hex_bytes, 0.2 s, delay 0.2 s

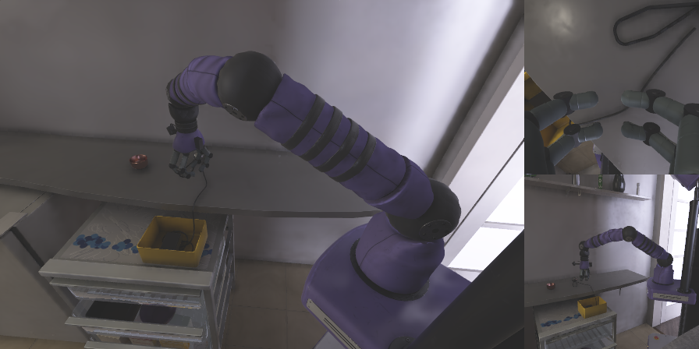R -197 453 634, 0 100 0, 58 0 82, 21, tips 18 -20 130, 18 17 130, -18 17 130, -18 -17 130. Camera 1281, 3 58 81, 100 -5 0

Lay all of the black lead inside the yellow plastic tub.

8518AE829804800A35D2B800800800800800800800800800800800800
